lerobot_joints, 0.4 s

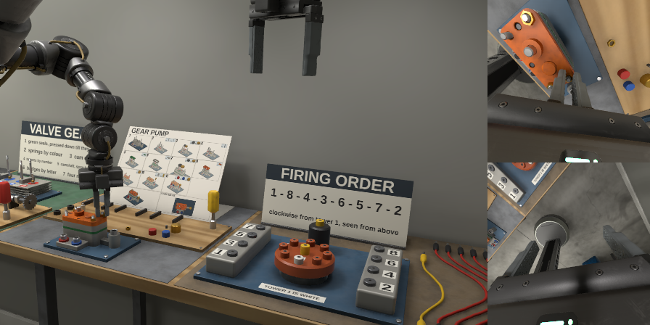R joints -31 146 40 90 -83 46 128, 499 -388 487, 0 0 -100, 0 -100 0, 110. L joints 96 29 -125 118 -59 -10 -110, 427 228 84, 0 0 -100, 97 -25 0, 12. Torso joints 865. Camera 36 -891 484, 60 77 -22, 79 -61 3
{"right_j1.pos": -30.7, "right_j2.pos": 146.5, "right_j3.pos": 40.0, "right_j4.pos": 90.1, "right_j5.pos": -82.9, "right_j6.pos": 45.8, "right_j7.pos": 127.7, "right_grip.pos": 100, "left_j1.pos": 95.7, "left_j2.pos": 29.4, "left_j3.pos": -125.5, "left_j4.pos": 118.1, "left_j5.pos": -58.6, "left_j6.pos": -10.2, "left_j7.pos": -110.3, "left_grip.pos": 11, "t1.pos": 864.8}

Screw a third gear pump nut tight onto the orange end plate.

{"right_j1.pos": -30.6, "right_j2.pos": 146.4, "right_j3.pos": 40.0, "right_j4.pos": 90.1, "right_j5.pos": -82.9, "right_j6.pos": 45.8, "right_j7.pos": 127.7, "right_grip.pos": 100, "left_j1.pos": 96.7, "left_j2.pos": 28.6, "left_j3.pos": -127.3, "left_j4.pos": 118.0, "left_j5.pos": -56.7, "left_j6.pos": -9.6, "left_j7.pos": -157.8, "left_grip.pos": 7, "t1.pos": 864.7}
